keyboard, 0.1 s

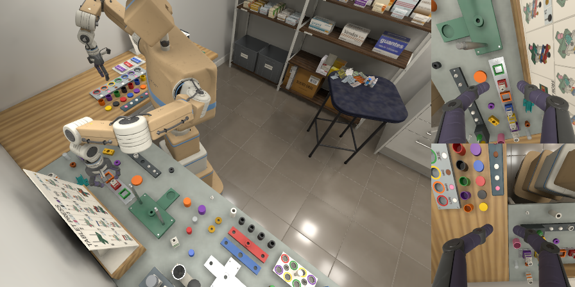R -602 781 1046, 0 100 0, 73 0 -69, 32, tips 0 -25 146, 0 24 146. L -418 845 426, -1 100 -1, -77 -1 -64, 45, tips 0 31 146, 0 -30 147. Base. Camera 1081, 3 80 60, 100 -4 0

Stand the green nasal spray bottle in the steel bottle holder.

R> x1 L> d14 r12 s20 e1
